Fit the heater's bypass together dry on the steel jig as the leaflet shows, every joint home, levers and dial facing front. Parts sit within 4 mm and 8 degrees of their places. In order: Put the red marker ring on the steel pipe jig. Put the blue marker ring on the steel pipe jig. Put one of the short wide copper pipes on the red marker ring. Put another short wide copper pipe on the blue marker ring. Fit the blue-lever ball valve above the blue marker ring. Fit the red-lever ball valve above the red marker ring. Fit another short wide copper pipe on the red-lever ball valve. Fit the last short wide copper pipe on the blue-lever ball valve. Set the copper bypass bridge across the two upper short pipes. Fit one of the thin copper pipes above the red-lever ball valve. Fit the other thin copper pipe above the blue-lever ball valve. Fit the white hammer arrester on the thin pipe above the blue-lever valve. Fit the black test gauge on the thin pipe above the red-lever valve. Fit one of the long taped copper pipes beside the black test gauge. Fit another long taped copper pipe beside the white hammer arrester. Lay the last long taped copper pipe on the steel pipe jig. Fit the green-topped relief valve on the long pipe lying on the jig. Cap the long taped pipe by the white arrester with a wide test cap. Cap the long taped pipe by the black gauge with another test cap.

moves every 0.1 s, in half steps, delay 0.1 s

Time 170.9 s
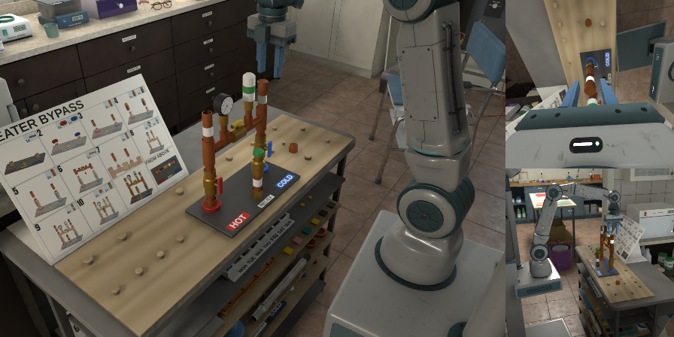C534 R513597497501600500577500436039e565530426

R529576534500508500500
R530588535500508500500
R532594536500510500500
R532596536502510499500
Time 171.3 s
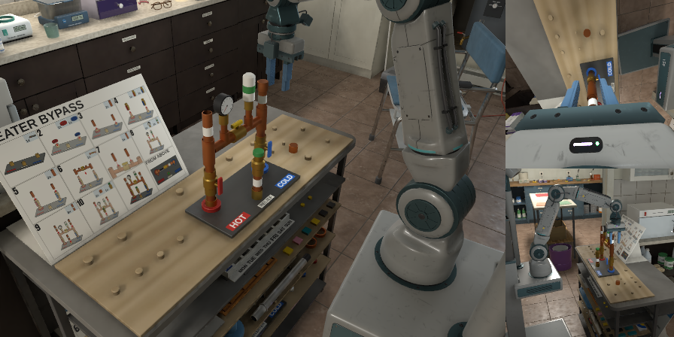C534 R520614505501600499572499431039e563532432

R532596535502508499500
R532596535500508500500e475522538
R532596536500510500500e472526542
R532596536500510500500
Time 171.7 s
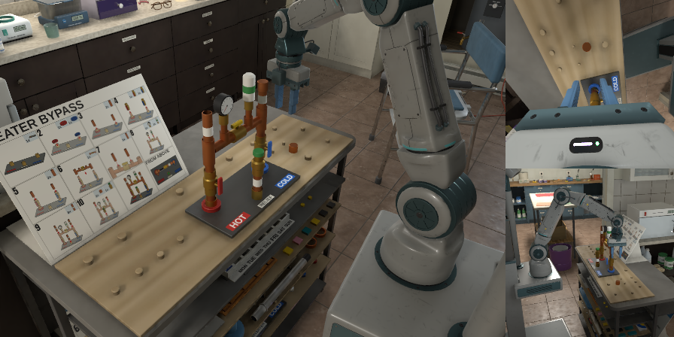C534 R527634512501600499567499426039e557537441

R532592535502508499500
R528586532503508501500
R521572524501506502500
R512552514500504500500
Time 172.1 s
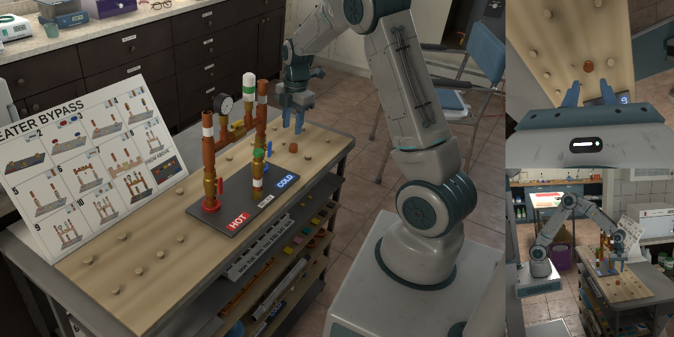C534 R533653519501600500562499422039e554544451

R504530505
R500512500
hold
hold
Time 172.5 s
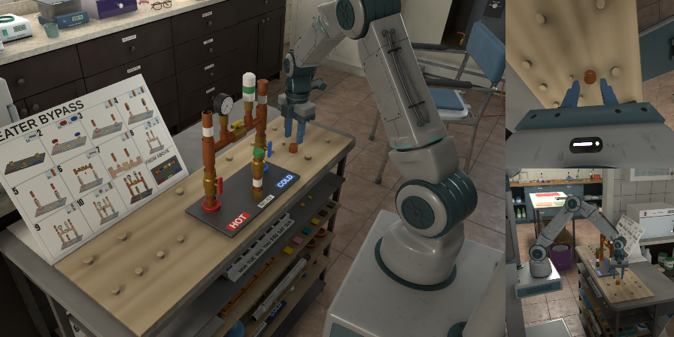C534 R534659520501600500562499421039e553546453

hold
R502516499
R502534499
R500544500
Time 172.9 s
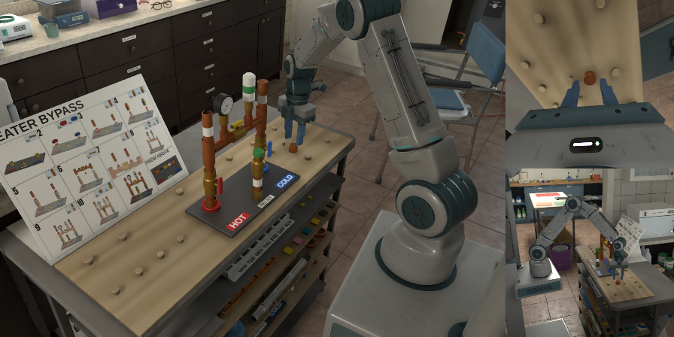C534 R534662520501600500562499421039e552547455

R500540500
R500530500
R500518500
hold
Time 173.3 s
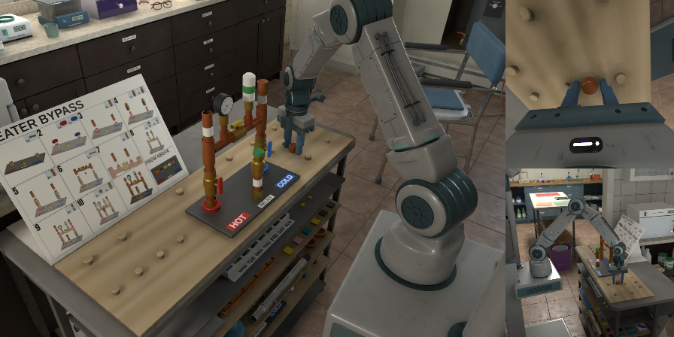C534 R534668520501600500562499421039e551549457

hold
R500502500500500500462
hold
hold
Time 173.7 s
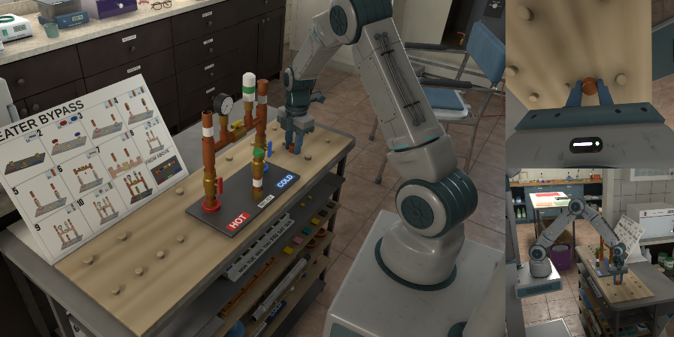C534 R535668520501600500562499421027e551550458

hold
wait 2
R500484500
R499462498
R491432489
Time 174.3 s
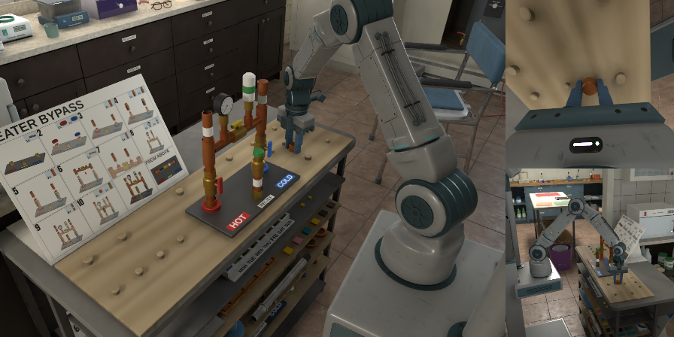C534 R534667520501600500562499421026e551549457

R483412479500498500500
R475400471e514458440
R474396468500496500500e515462437
R471394466
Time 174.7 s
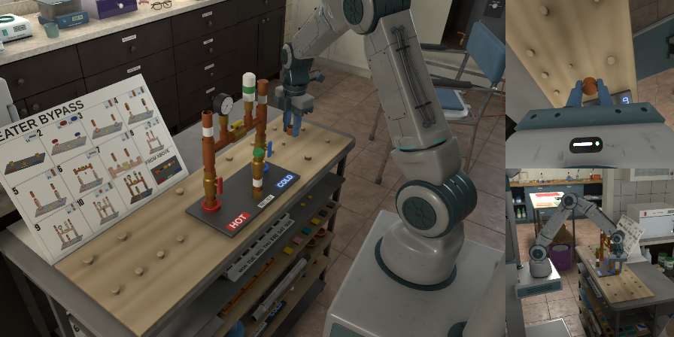C534 R531648516501600500563500422026e555542448

R473392466500496500500
R473392466498496501500
R470394465497496499500
R470394465499496498500
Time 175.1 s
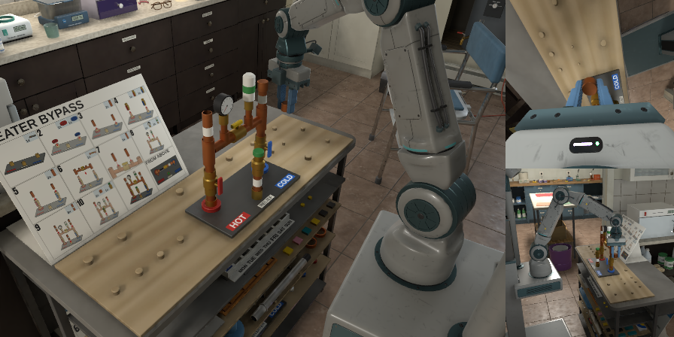C534 R524623508500600500565500424026e561533434

R470394465500496500500
R472394464500496500500
R470396465498496501500
R464408459498496501500
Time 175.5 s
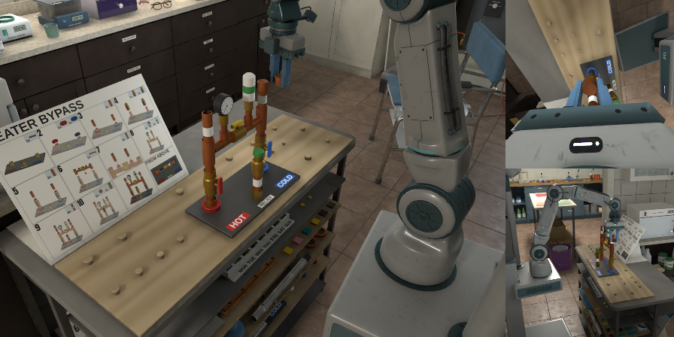C534 R519603501501600501567500426026e565531428

R459422452500494500500
R452438442499494498500
R447452433500492500500
R439472426500492500500
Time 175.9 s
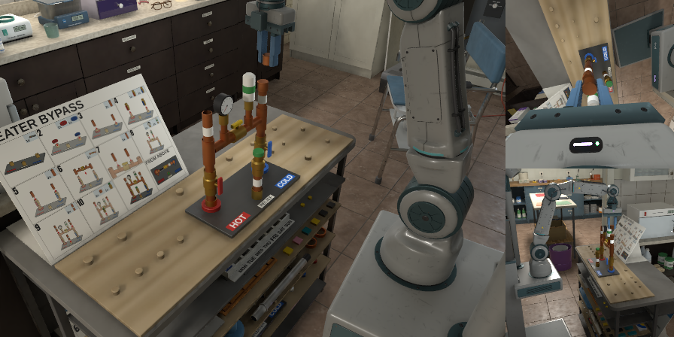C534 R508587489501600500570500429026e566529422

R434488417498492501500
R428502413498490501500
R428508413498490501500
R429516412500490500500
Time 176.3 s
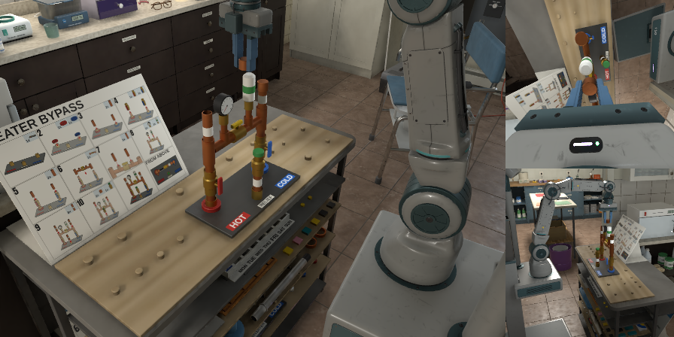C534 R495586473501600500574500433026e565529419

R430524414500492500500
R435534421500492500500
R441538431498492501500
R462536455498494501500
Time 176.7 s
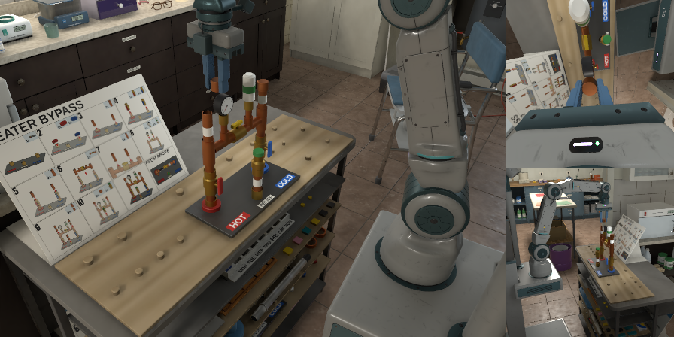C534 R480592454501600500579499438026e559530417

R481532475
R494520492
hold
hold
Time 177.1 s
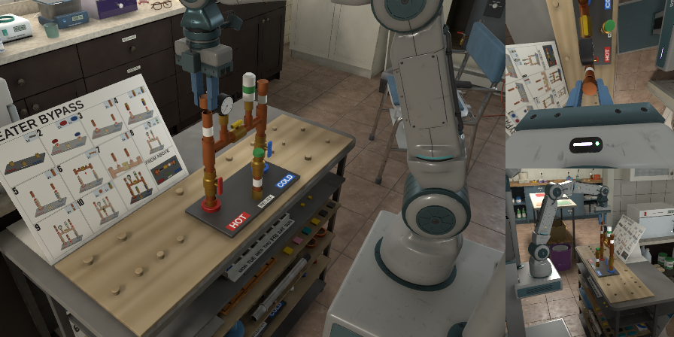C534 R477597451501600500580499439026e557531416

R501500502
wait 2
R500510500
R500520500
R502524499
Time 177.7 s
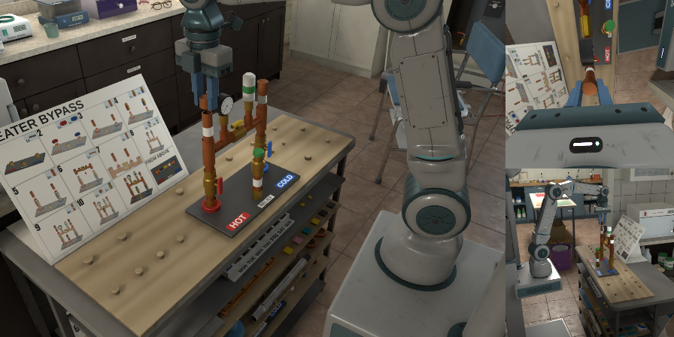C534 R477598451501600500579499439026e557531416

R502522499
R500520500
R500522500
R500518500
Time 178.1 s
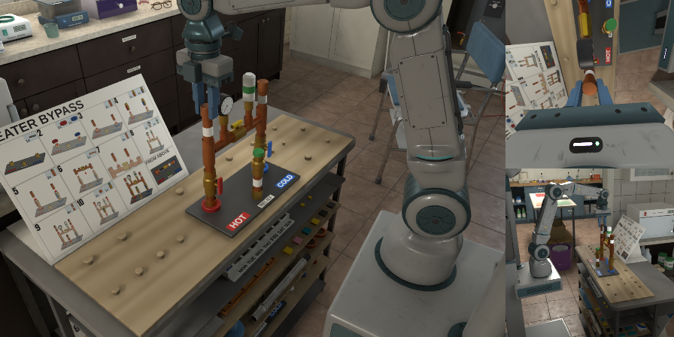C534 R477603451501600500580499439026e557531417

R500514500
hold
hold
hold
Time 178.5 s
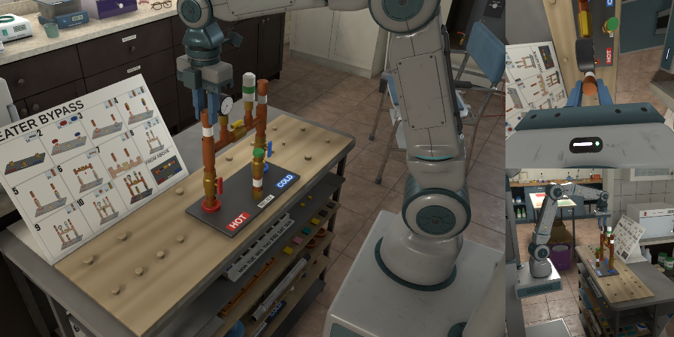C534 R477605451501600500580499439026e557531417

R500502500502500499513
hold
hold
hold
R500486500
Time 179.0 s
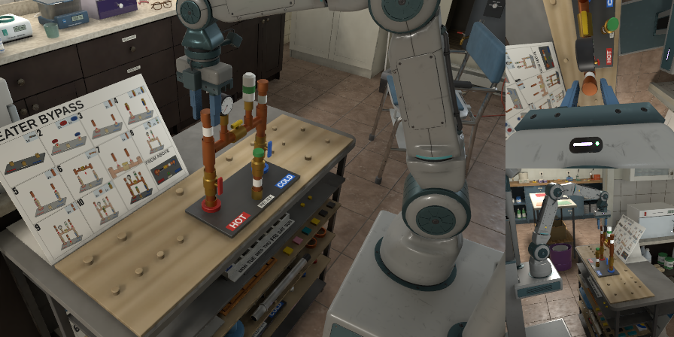C534 R477606451501600501579499439039e556531416

R502464499
R511452491
R527454480
R546462464
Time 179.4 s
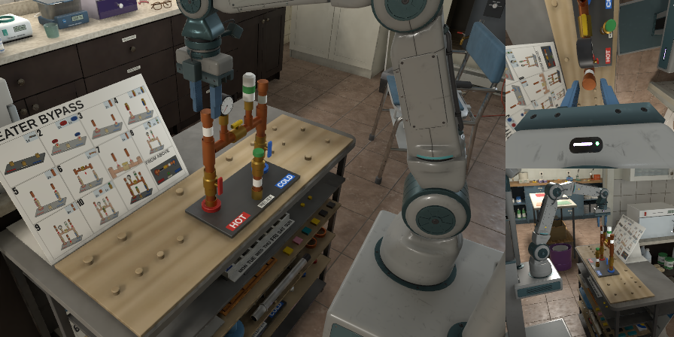C534 R479598450501600501579500439039e560530415

R567466448
R581472439
R583480438
R570492450
